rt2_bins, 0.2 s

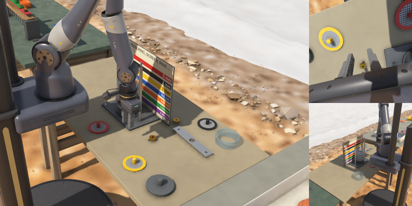R 267 -208 123, 1 0 -100, -2 100 0, 34. Base. Camera -381 -1228 975, 51 67 -53, 81 -58 5

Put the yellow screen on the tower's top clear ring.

0 117 98 110 128 128 128 176 128 128 128
